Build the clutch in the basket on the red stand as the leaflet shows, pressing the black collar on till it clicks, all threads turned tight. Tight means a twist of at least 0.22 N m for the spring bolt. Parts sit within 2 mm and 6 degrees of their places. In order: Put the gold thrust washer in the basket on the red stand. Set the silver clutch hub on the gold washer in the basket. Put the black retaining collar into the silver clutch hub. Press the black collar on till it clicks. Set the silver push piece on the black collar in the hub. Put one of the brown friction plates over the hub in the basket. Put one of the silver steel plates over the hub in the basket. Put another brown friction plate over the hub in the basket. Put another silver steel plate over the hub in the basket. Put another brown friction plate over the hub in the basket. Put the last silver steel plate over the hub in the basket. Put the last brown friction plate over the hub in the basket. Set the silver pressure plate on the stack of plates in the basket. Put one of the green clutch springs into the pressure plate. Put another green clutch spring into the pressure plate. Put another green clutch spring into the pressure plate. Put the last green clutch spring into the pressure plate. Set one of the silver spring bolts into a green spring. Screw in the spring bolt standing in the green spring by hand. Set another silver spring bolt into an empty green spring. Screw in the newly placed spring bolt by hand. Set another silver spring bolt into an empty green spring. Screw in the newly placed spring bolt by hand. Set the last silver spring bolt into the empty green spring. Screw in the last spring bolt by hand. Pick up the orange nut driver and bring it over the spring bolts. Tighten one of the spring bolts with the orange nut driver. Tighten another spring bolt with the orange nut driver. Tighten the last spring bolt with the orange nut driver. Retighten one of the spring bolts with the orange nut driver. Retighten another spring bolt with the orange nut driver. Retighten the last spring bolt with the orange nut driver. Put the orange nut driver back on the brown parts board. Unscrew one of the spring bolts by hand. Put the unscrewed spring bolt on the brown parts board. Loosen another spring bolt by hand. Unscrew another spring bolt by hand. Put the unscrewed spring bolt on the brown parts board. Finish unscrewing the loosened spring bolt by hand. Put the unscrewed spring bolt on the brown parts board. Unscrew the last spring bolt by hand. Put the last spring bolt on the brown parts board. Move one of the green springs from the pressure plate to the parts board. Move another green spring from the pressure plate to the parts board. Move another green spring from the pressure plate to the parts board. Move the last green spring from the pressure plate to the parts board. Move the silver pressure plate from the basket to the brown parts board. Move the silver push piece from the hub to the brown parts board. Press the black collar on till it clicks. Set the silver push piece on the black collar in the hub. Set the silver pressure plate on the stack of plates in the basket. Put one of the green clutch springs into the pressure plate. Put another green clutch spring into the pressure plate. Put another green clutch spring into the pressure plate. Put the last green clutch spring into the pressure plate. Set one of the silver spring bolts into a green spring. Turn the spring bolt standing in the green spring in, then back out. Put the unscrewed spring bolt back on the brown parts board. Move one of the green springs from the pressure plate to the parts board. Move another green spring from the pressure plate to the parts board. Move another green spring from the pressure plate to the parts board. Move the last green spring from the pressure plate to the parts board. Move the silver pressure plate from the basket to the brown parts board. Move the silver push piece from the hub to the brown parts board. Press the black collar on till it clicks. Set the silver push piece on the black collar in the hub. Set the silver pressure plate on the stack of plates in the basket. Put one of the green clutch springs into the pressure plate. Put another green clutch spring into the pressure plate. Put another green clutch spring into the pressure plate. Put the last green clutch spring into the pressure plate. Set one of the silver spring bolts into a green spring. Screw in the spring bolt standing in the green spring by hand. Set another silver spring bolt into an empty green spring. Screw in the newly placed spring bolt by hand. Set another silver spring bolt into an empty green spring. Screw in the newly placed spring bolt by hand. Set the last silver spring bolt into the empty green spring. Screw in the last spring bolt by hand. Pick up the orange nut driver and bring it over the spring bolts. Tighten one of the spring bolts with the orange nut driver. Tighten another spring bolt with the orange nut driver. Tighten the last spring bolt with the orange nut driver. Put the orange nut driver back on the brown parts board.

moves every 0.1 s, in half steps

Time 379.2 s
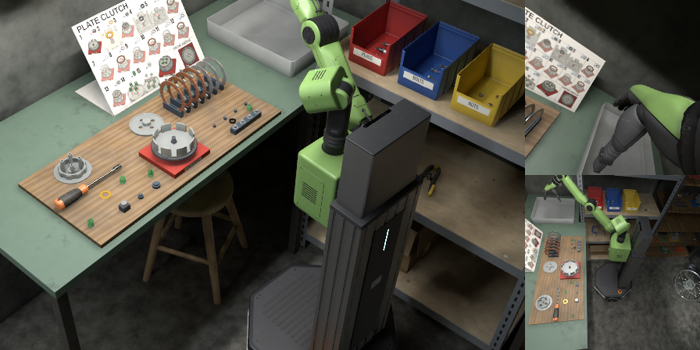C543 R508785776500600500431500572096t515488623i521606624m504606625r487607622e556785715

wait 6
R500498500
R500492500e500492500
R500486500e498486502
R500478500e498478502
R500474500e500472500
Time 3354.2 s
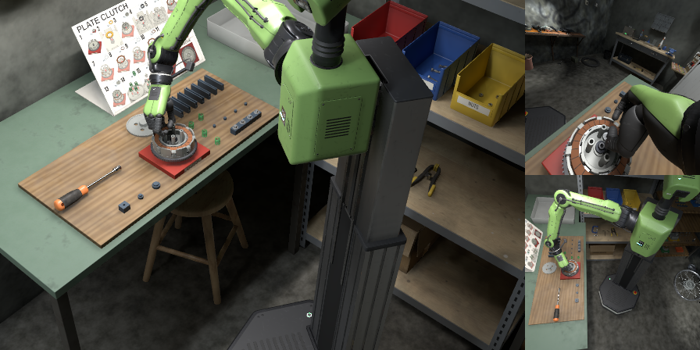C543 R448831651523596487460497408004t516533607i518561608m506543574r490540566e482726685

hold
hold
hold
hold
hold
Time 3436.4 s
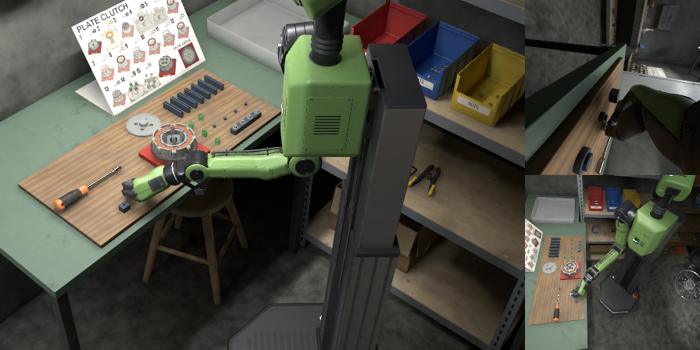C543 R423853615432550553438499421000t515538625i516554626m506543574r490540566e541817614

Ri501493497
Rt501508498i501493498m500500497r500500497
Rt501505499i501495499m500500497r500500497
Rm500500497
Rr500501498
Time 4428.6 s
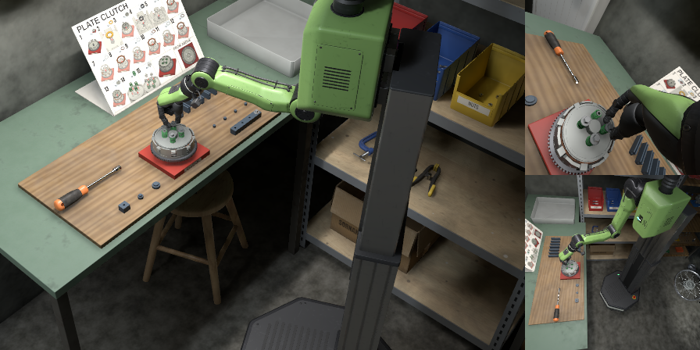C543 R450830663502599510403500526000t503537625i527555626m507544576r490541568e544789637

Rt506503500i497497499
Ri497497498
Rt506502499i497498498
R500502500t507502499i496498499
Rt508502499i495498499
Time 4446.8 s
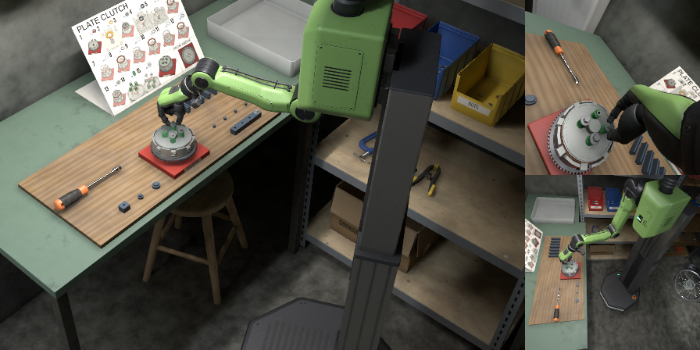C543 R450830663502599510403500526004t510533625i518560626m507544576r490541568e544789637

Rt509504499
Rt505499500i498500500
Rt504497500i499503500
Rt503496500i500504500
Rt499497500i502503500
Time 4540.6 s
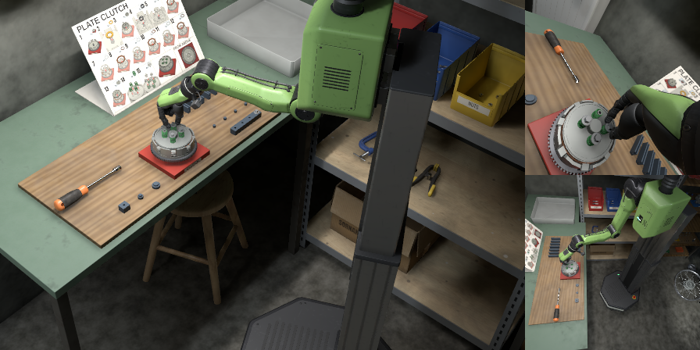C543 R450831663502599510403500526000t505537625i524558626m507545576r490540568e544789637

Rt507501499i497497498
Ri497497498
Rt506502500
Rt502498501i499501500
Rt500495500i501504500
Rt499495500i502504500
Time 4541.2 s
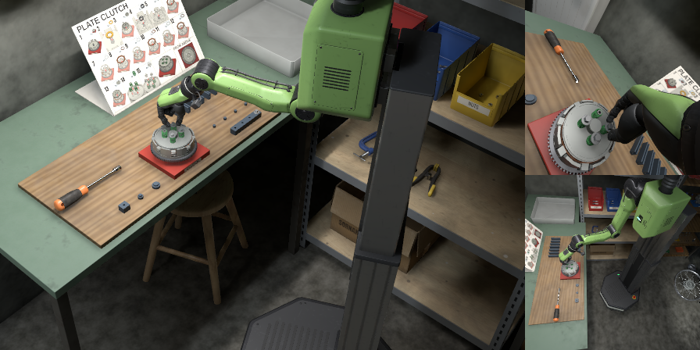C543 R450831663502599510403500526005t507533625i521561626m507545576r490540568e544789637

Rt498497500i504502500
Rt496501500i505499500
Rt494504500i506497500
Rt495505500i505496500
Rt498505500i501495500
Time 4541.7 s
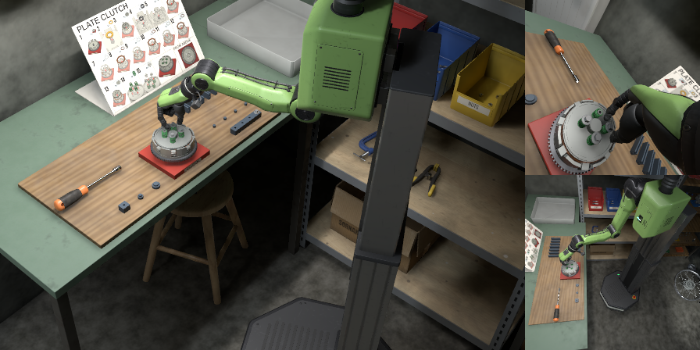C543 R450831663502599510403500526004t501533625i529560626m507545576r490540568e544789637

Rt503506500i498494499
Rt506506500i496493499
Rt507504500i496495499
hold
Ri497497499
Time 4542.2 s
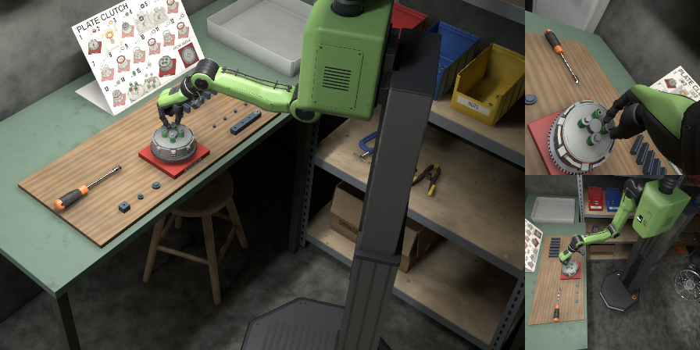C543 R450831663502599510403500526000t504538625i526556626m507545576r490540568e544789637

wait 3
Rt505502500
Ri498497499
hold
Rt501499500i500500499
Rt499498500i502502499
Rt498496500i504503500
Rt498497500
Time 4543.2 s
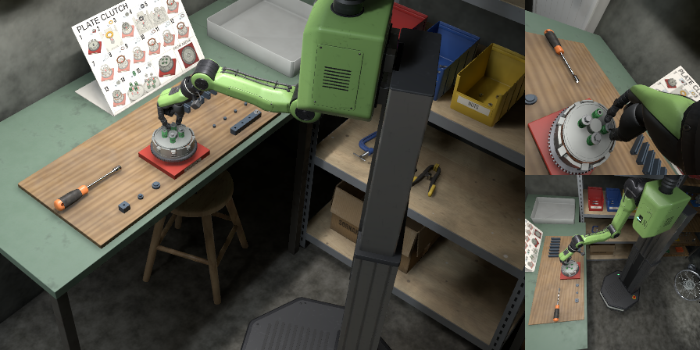C543 R450831663502599510403500526002t503535625i526559626m507545576r490540568e544789637

Rt497499500i502501500
Ri502499500
Rt498502500
Rt500503500i501498500
Rt502504500i498496499
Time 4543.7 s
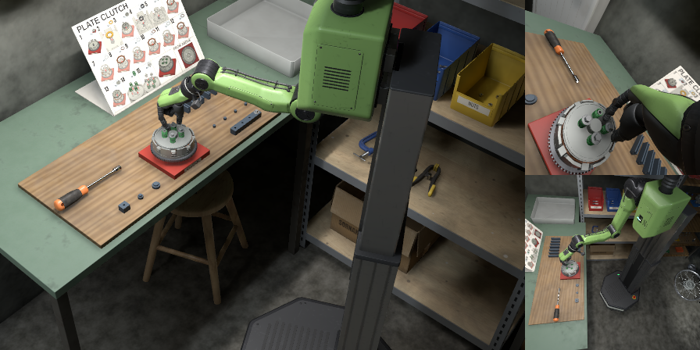C543 R450831663502599510403500526002t500535625i530559626m507545576r490540568e544789637

Rt505506500i496494499
Rt506506500i495494499
Rt506503500
hold
Ri498497499
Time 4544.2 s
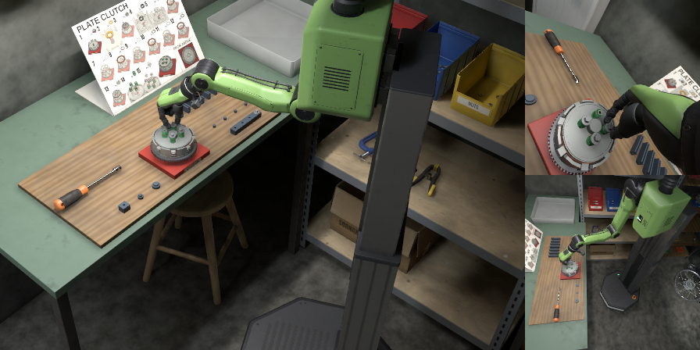C543 R450831663502599510403500526000t504538625i526556626m507545576r490540568e544789637

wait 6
Rt502503500
Rt500499500i502500499
Rt497497500i504502500
Rt498496500i503503500
Rt501494500i498505500
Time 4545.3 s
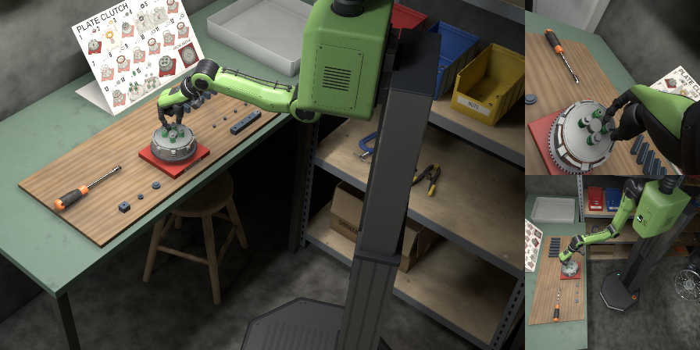C543 R450831663502599510403500526002t501535625i528559626m507545576r490540568e544789637

Rt507493500i493507500
Rt511493500i489506500
Rt499500500i501500500
Rt501500500i499500500m500500499
Rt505499499i496501499m499499498r500500498
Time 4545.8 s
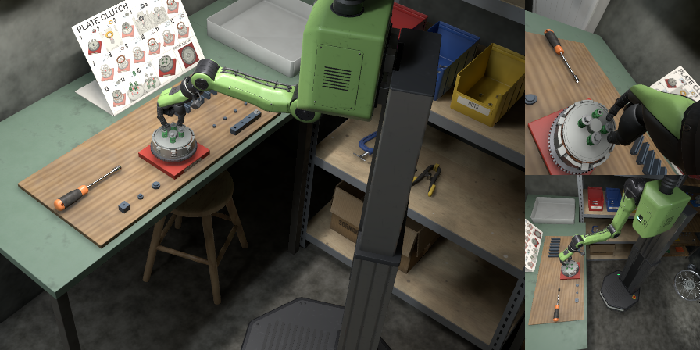C543 R450831663502599510403500526009t507530625i522564626m507545576r490540568e544789637

Rt508498499
Ri496502500
Rt502499500i497500500
Ri499500500
Ri499500500
hold
R500498500
R500494500
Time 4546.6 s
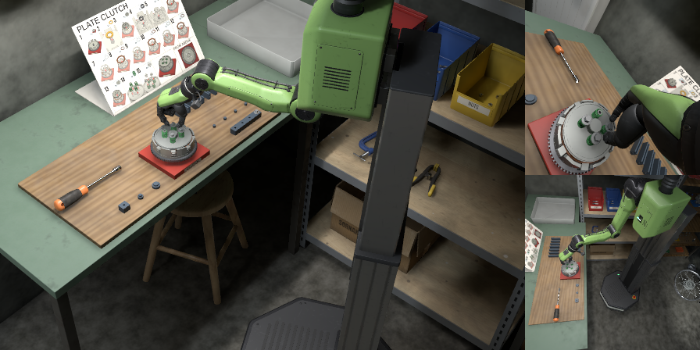C543 R450831663502599510403500526012t515528624i515566626m506544574r490540566e544789637

R500486500502498502500
R500476498502498504500
R502472498502500504500
R502472500502500504500
R502476500502500504500
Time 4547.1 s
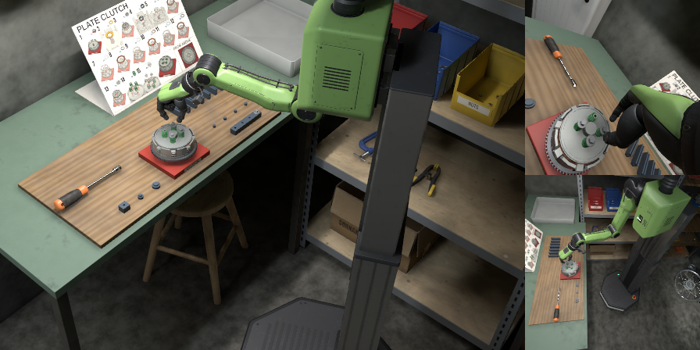C543 R450826663500599512403497525012t515528624i515566626m506544574r490540566e545789637

R500486500
hold
hold
hold
Rt500494501i499508501
Rt500481502i499521502
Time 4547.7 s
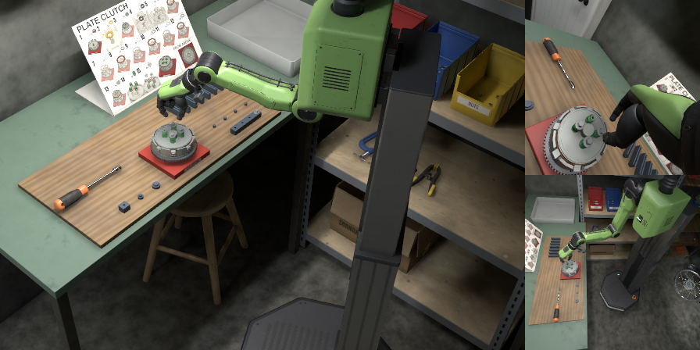C543 R450824663499599512403496525017t515525625i515570626m506544574r490540566e545789637

Rt500468500i499533499
Rt500467498i500531497
hold
hold
hold
hold
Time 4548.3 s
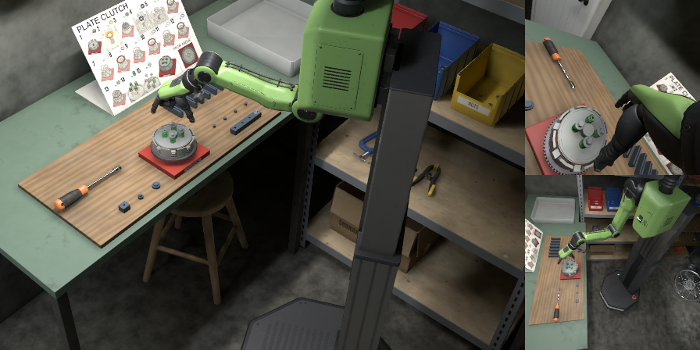C543 R450824663499599512403496525071t515489623i515605624m506544574r490540566e545789637

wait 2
R502500500t500502501i500498501
R510504505500504500500t500513501i500485502
R521508515498508500500t500515501i500483499
R540514532498516500500i500487496
R559520545496522502500i500489486
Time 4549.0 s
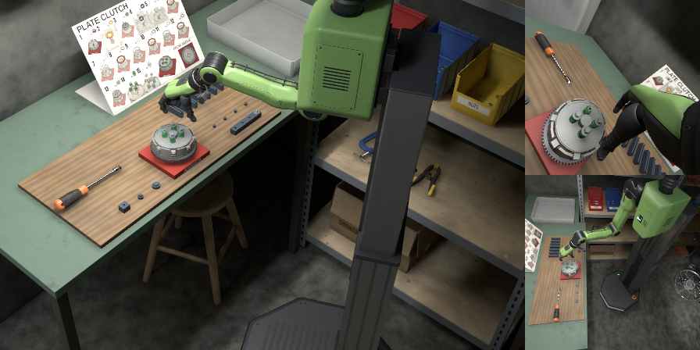C543 R456826667499599511406496533046t515504627i515587622m506544574r490540566e549789640

R573526554496528502500i501489484
R581526558494530500500t500499497i501490488
R583526559494532500500t501504493i502490495
R583528559496532500500t501510485i501490499
R583526559496532500500t501511484i502488500
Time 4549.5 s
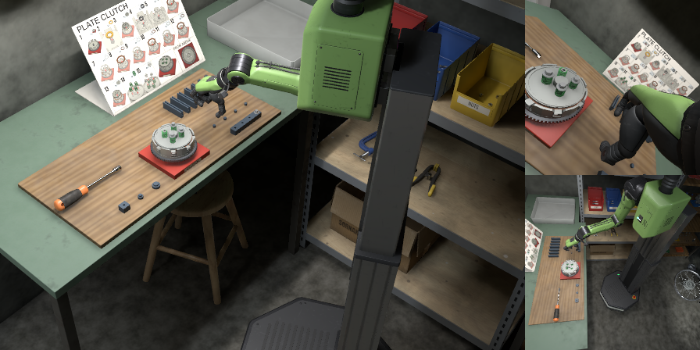C543 R477833681501600507418497557029t516512615i517569608m506544574r490540566e568786652

R583524559496532500500t500510488i500495500
R585524559496532500500t501509495i501495500
R585524559496532500500t501510499i500496500
R587524557496532500500t501510500
R585522555496532500500t501510500
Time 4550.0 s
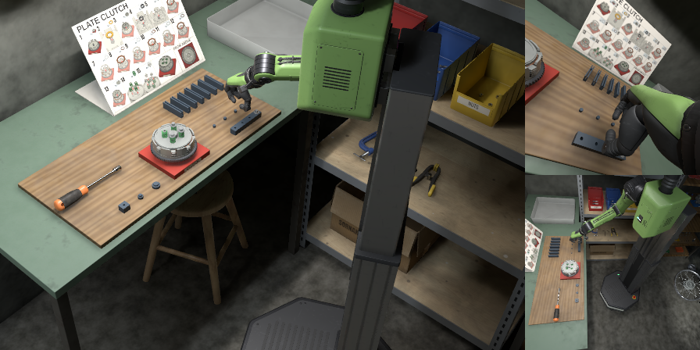C543 R499840696501600502438499578010t517527607i518562608m506544574r490540566e585777664

R581520552496530500500t500499499i501497499r500500499
R571516546498526502500t500499500i500499500r501500500
R554512535498520500500t500501500
R535506522500514500500
R517502511t500504500r499500500
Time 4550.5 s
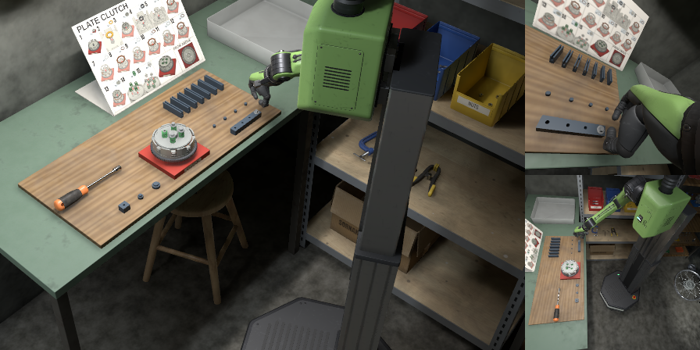C543 R513843705500600500453500588007t517531607i518561608m506544574r491540566e593768672

Rt500502499i500498499r499500499
Rt500502500i500500499r499500500
Rt500501500
Ri500501500
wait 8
R496512500500496500500
R492524500500492500500
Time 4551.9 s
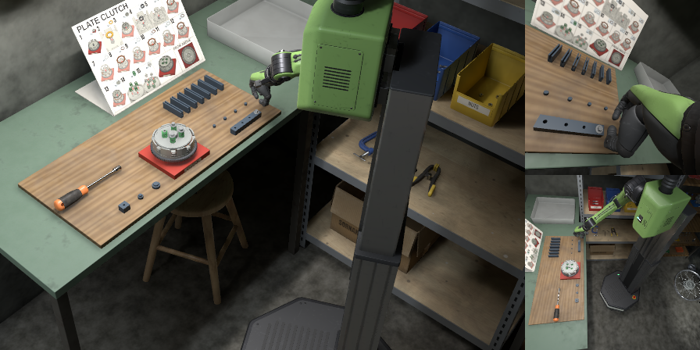C543 R513844705500600500452500588005t517533607i518561608m506544574r490540566e593768672

R490536499500488500500
R490540497500484500500
R492536498500486502500
R498526498500492502500
R500512500500496500500
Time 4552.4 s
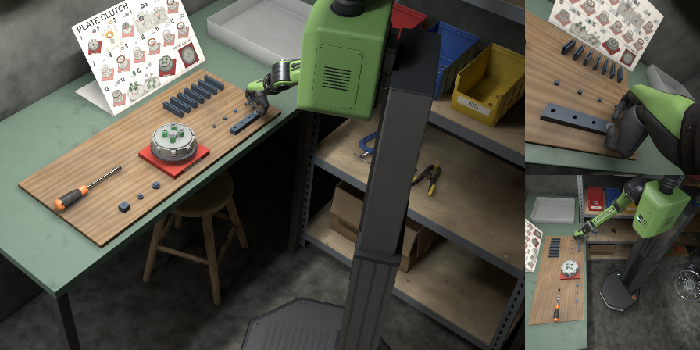C543 R511852705500600500443500582005t517533607i518561608m506544574r490540566e590772667

R500504500
hold
hold
Rt500504500i500496501
Rt500505500
Ri500495500
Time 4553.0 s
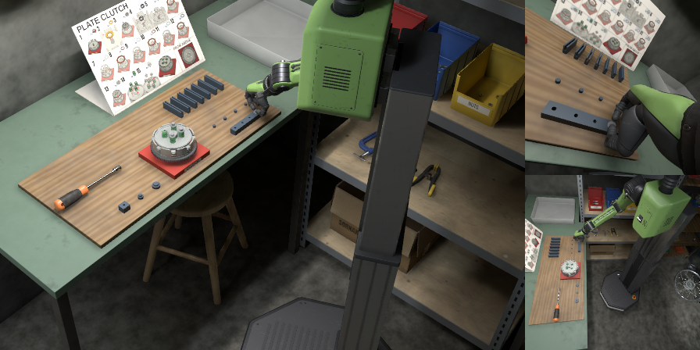C543 R511853705500600500443500582001t517535607i518559609m506544574r490540566e590772667

Rt500498499i501494499
Rt500497499i501494499
Rt500499499i500499499
Rt500503499i500498498m500500499r501500499
Rt501506498i501496497m500500497r501500497
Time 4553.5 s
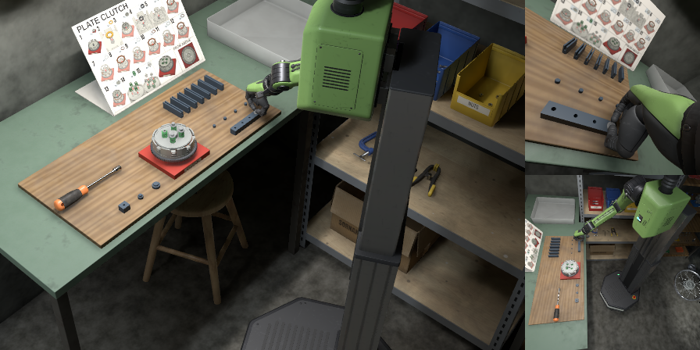C543 R511853705500600500443500582000t517534606i519555608m506544574r490540566e590772667

Rt501503499i501497498
Rt501505498i501495498m500500497r500500497
Rt501506498i501494497m500500497r500500497
Rm500500497
Rt501507497i501493496m500500497r500500497
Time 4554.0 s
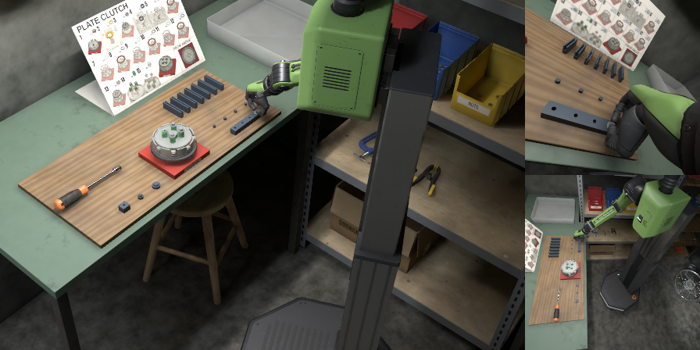C543 R511853705500600500443500582000t518535606i519555608m506544569r490540561e590772667

hold
Rm500500497r500501497
hold
Rm500500497r500501498
hold
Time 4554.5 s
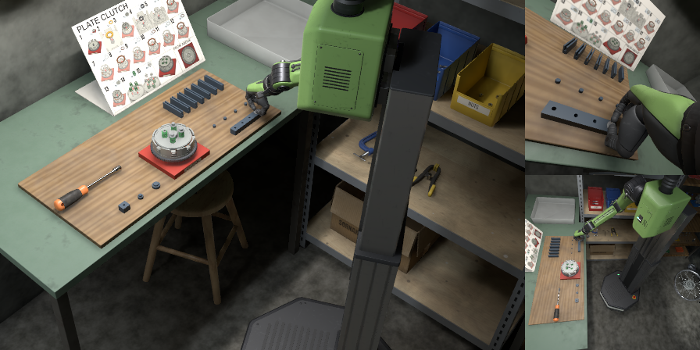C543 R511853705500600500443500582000t517535606i519555608m506544564r490541557e590772667

R500498500t500506497i501494497m500501498r499501499
R500496500500502500500
R500494500t500505497r500501499
R500494500r500501499
R500496500
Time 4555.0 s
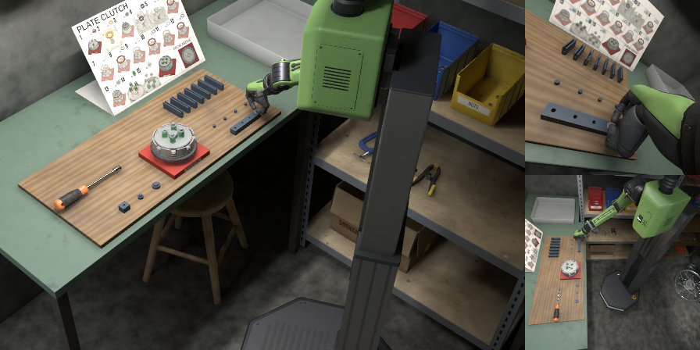C543 R511852705500600500443500582000t517535606i519555608m506545563r490543556e590772667

hold
Rt501505498i501495497
hold
hold
R500488500500504500500
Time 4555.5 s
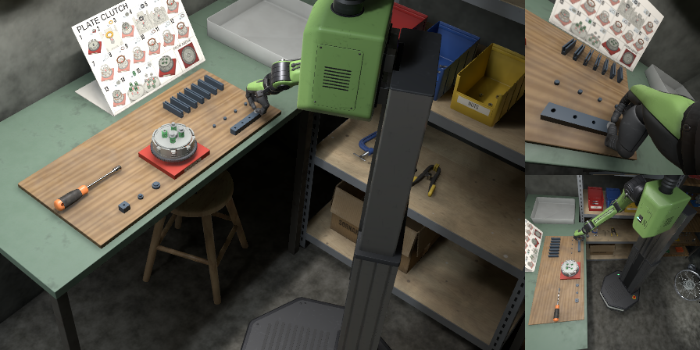C543 R511852705500600500444500583000t517535606i519555608m506545563r490543556e590772667

R498476498500508500500
R492468492500508500500
R479468485
R458470468500496500500
R435472450500488500500
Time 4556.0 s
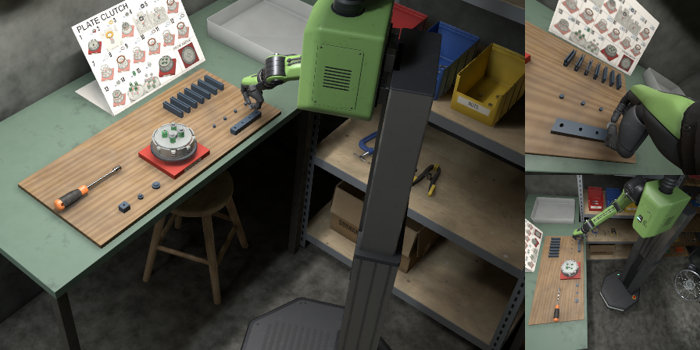C543 R505844700500600500445500584000t517535606i519555608m506545563r490543556e590772668

R420472436498480500500
R414472433498476500500
R414472431498476500500
R414470431498476500500
R414468429496476500500
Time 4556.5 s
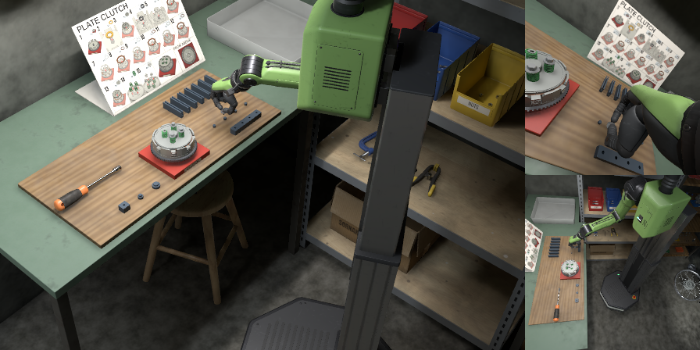C543 R484836683501600499430501571000t517534606i519555608m506545563r490543556e576783656

R414466429496476500500
R416466429496474498500
R416466431496474498500
R412468433496474498500
R410472435496474498500
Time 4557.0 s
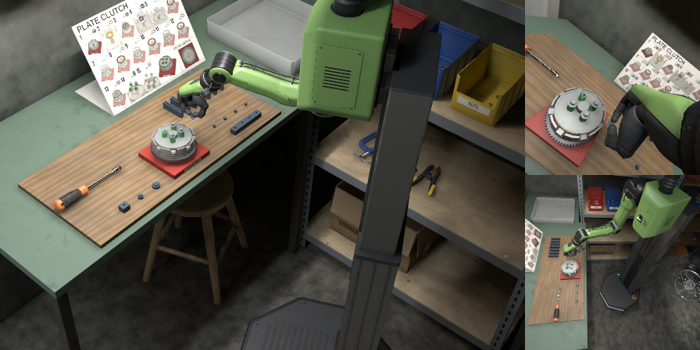C543 R462828666503600496415504553000t517534607i519555608m506545563r490543556e555789643

R411480443496476498500
R413492455496478498500
R432500470498482498500
R455502482500488500500
R479500491
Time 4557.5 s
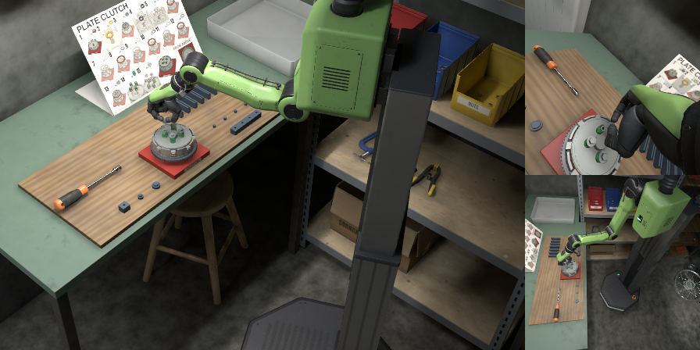C543 R444826657505600495408507539000t517534607i519555608m506545563r490543556e536788636

hold
hold
hold
hold
R500504500502498504500
R500508500505498510500
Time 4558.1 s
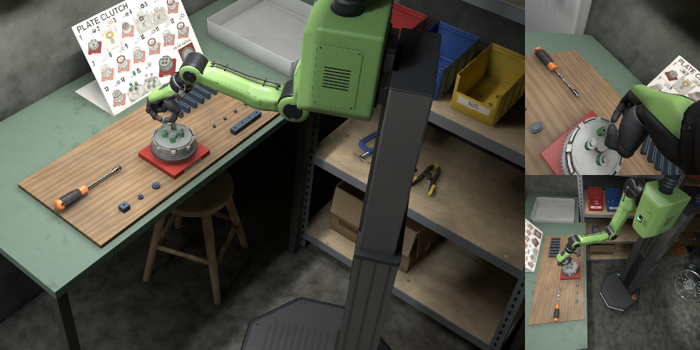C543 R444826657504600495408505539000t517534607i519555608m506545563r490543556e536788635

R500512498505496514500
R500512498507494518500
R502510496509492520500
R504510496509492520500
R504508496509494520500
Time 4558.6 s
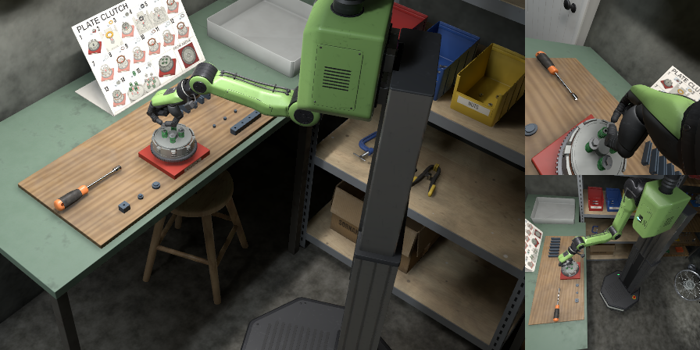C543 R444829657489599502406489533000t517534607i519555608m506545563r490543556e544790633

R504506496507494518500
R504508498507496512500
R502508498504498508500
R500508498
R502506498
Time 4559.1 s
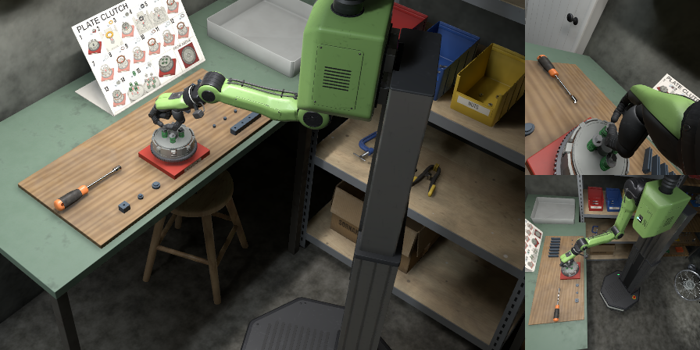C543 R444831656479598506407478530000t517534606i519555608m506545563r490543556e549790632

R506504498
R506504498500500498500
R502504500498502494500
R498502500495502490500
R496502502493504486500
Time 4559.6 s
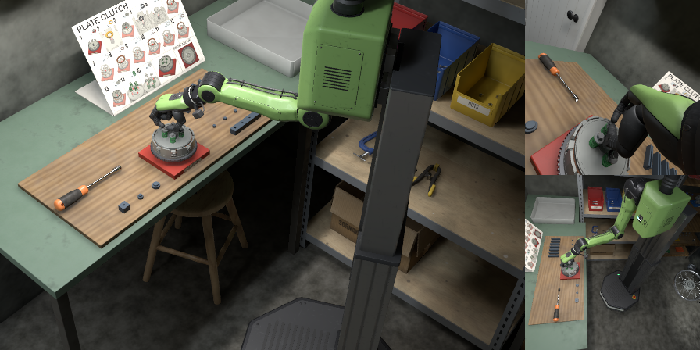C543 R445832656482598504407482531001t518534607i519555608m506545563r490543556e548790632

R494500502493504484500
R494500502491506482500t500506497
R494502502491506484500
R494502502493506484500
R496500502493504484500
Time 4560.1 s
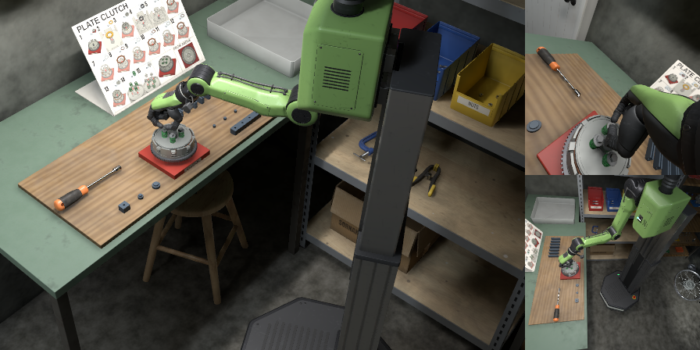C543 R444832656496600498407497536000t517534607i519555608m506545563r490543556e540789634

R496500502493504484500
R496500502495504488500
R498500500
R500500500
hold
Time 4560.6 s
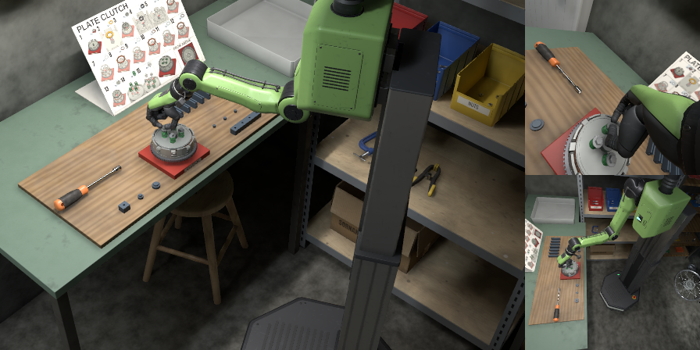C543 R444832657504600494408506538000t517534607i519555608m506545563r490543556e536788635

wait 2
Rt500503499i500498499
Rt500501500i500499500
Rt500498500i500502500
Rt500497501i500503500
Rt500495500i499505500
Rt500495500i499508500m500499504r500499503
Rt500498499m500499506r500497506
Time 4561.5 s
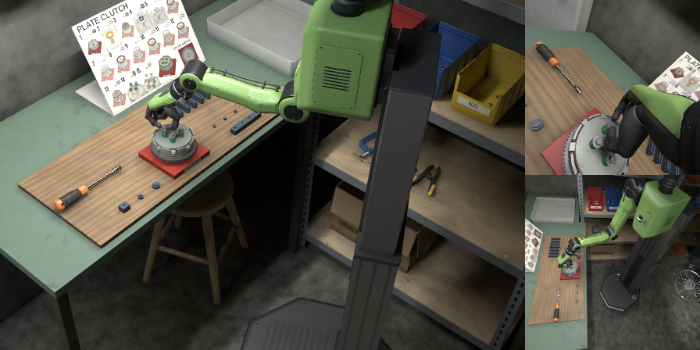C543 R444832657504600495408506538008t517530607i518561608m506544564r490543556e536788635

Rt501500500m500500506r500498507
Rm500500506r500499506
Rm500500505r500500504
Rm500500504r500500503
hold
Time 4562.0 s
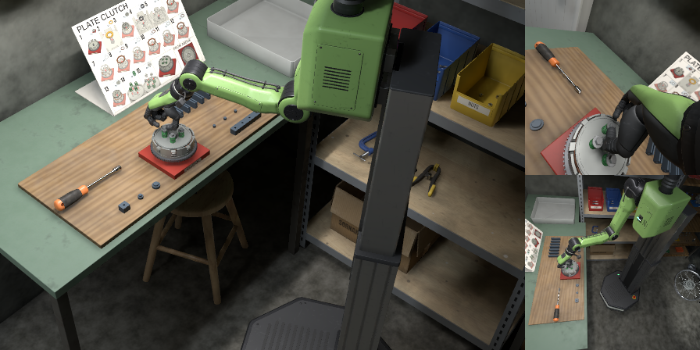C543 R444832657504600495408506538009t518530607i518565608m506544573r490541565e536788635

R500498500
R500492500m500500501
R500486500500500502500
R500480498
R502478500502498504500
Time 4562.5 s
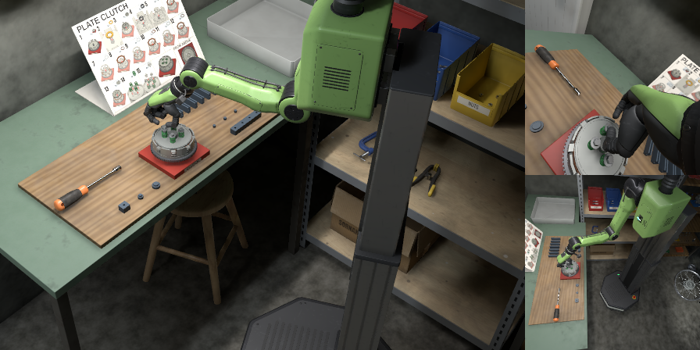C543 R444829657503600495408505538009t518530607i518565608m506544574r490541566e536788635

R504476502506496506500
R506480504506494506500
R504484504506494504500
R502490504504496502500
hold
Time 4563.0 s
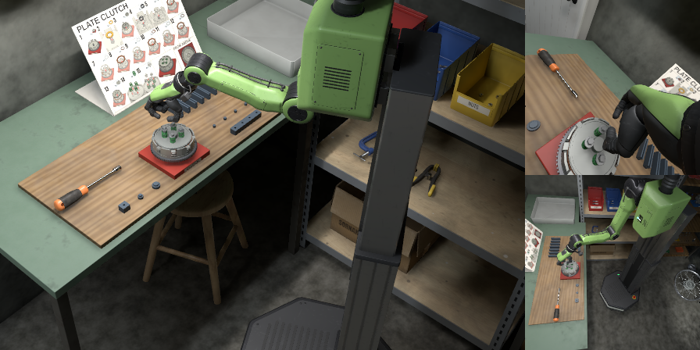C543 R445825658500600500406500534009t518530607i518565608m506544574r490541566e539788635

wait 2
Rt500499501i500501502
Rt500493508i498509510
Rt501479517i497524517
Rt500469516i498533513
Rt498468508i500526505
